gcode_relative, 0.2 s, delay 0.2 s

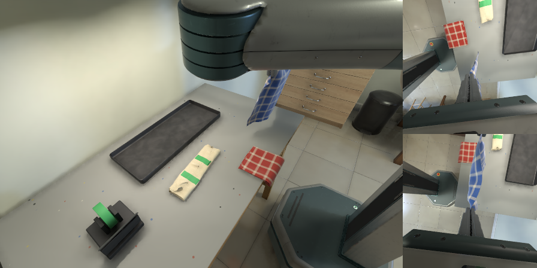R 456 -119 1087, -4 17 -98, 100 0 -4, 2. L 456 116 1088, -4 -21 -98, 100 -1 -4, 2. Base. Camera 259 740 1378, 47 -57 -67, -79 -61 -5

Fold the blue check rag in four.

T1 G91 G1 X-30.0 Y-1.7 Z-3.8 A0.6 B3.5 C0.6 S0.0
T2 G91 G1 X-30.4 Y0.1 Z-3.7 A1.3 B3.4 C-0.5 S0.0
